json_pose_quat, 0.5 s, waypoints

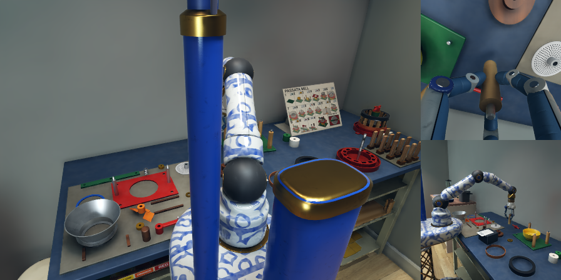R 614 -172 144, 0 1 -100, 18 98 1, 17, tips 0 -16 145, 13 8 146, -16 9 146. Base. Camera -385 279 686, 81 -35 -47, -39 -92 0
{"arm": {"position": [0.614, -0.172, 0.144], "rotation": [0.000, 0.092, 0.996, 0.004], "gripper": 0.017, "thumb": [0.000, -0.016, 0.145], "index": [0.013, 0.008, 0.146], "middle": [-0.016, 0.009, 0.146]}, "base": [0.000, 0.000, 0.000]}

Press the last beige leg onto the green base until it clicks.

{"arm": {"position": [0.619, -0.277, 0.133], "rotation": [0.001, 0.092, 0.996, 0.002], "gripper": 0.027, "thumb": [-0.001, 0.012, 0.127], "index": [-0.024, -0.012, 0.113], "middle": [0.023, -0.012, 0.112]}}
